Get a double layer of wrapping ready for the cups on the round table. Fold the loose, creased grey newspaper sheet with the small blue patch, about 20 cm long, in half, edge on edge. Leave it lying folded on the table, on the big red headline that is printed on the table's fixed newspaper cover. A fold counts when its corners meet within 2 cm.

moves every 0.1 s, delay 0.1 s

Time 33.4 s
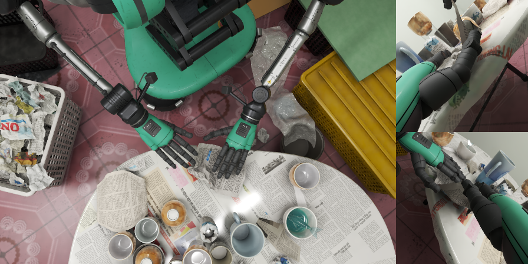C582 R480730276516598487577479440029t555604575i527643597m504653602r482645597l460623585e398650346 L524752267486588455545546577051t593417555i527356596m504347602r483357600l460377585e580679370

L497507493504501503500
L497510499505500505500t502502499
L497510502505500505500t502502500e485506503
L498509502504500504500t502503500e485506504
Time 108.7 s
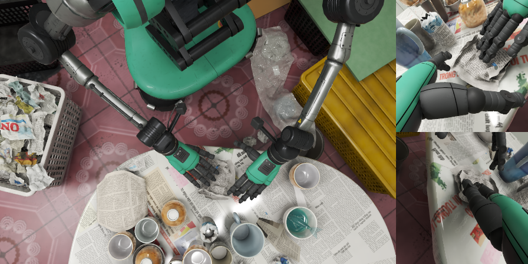C582 R494745263501600499581499441026t555604574i527644597m505646609r482643600l460623585e410670326 L540736257486599505556503583096t588493599i526359600m504367618r483358600l463383592e589654346

R483472498502502499500m500507493r500499500 L516490515501505500500
R489483499r500504495 L509496509t499500500
Rm500503496
R500500500 Lt499500500
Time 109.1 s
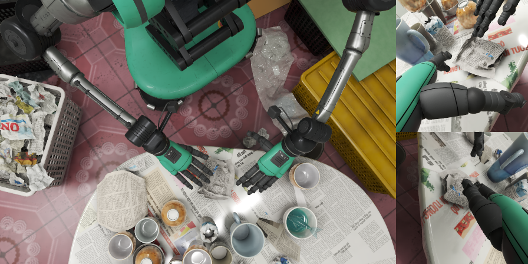C582 R490736263502600501580499440029t555604574i527644597m505652603r483640603l460623585e406665326 L546732262487599506561503579096t588493600i526359600m504367618r483358600l463383592e594653349

Lt499499501
R499499500 L500499501t499497501
R494487500500498500500 L507489509500501500500t499497501
R487473501500497500500 L515477519501502499500t499499501
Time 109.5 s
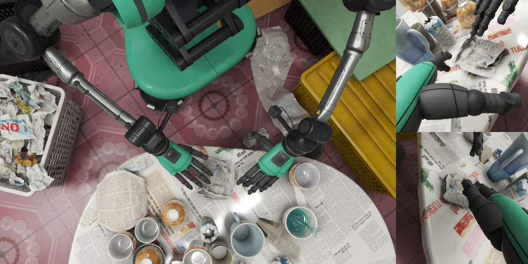C582 R489736262502600501580499440030t555604574i527644597m504653602r483641602l460623585e404664326 L546732262487599507561503579096t586491601i526359600m504367618r483358600l463383592e595652350

R483463502500496500500e480471499 L522468528502502498500
R481463503500495501500e481470501 L523468533502503498500t499500501
R482465502500495501500e483471501 L525472535502503498500
R483469502501495500500e486474502 L524477535503503499500
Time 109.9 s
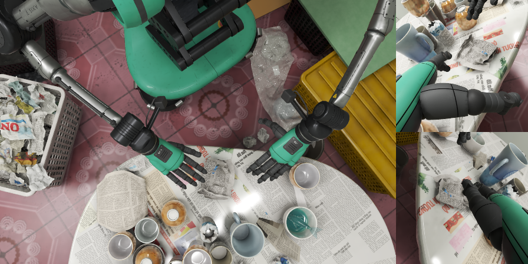C582 R483721263501600500584499445030t555604574i527644597m504653602r483642602l460623585e397652326 L554719273490599508564500577096t585490602i526359600m504367618r483358600l463383592e608644361

R489479501501496500500 L517485525t499500501
R495491500 L507493512
L500499503501500500500
Lt499501500
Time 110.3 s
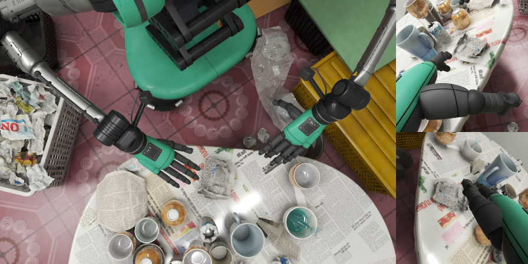C582 R479714263501600501586499449030t555604574i527644597m504653602r483642602l460623585e394647326 L560714282491599511565498576096t584490603i526359600m504367618r483358600l463383592e613641367

L500500500t499501500
hold
Lt499499500
Lt500499500
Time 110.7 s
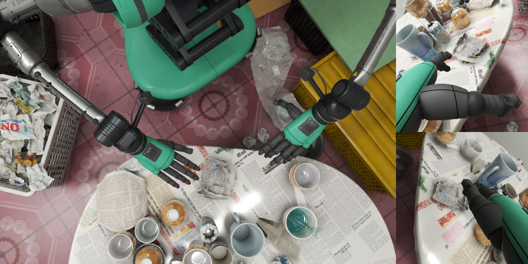C582 R479715263501600501586500449030t555604574i527644597m504653602r483642602l460623585e394647326 L560715282491599511565498576096t583490603i526359600m504367618r483358600l463383592e613641367

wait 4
Lt500501500
Lt499502501
hold
Lt500501500
hold
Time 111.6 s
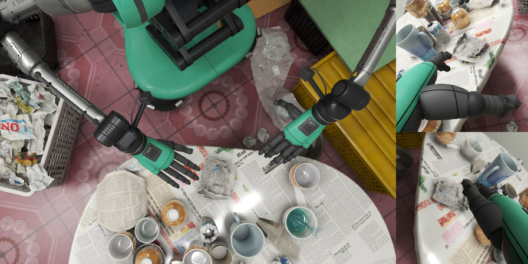C582 R479715263501600501586500449030t555604574i527644597m504653602r483642602l460623585e394647326 L560715282491599511565498576096t583492603i526359600m504367618r483358600l463383592e613641367

Lt501499499
Lt506500494
Lt502502499
Lt502501500
Lt502501499
Lt502501499
hold
Lt502501499
Lt503501497
Lt504500495
Lt505500494
hold
Lt501501498
Lt499502500
Lt499501500
Lt498500501
hold
Lt498499501
done
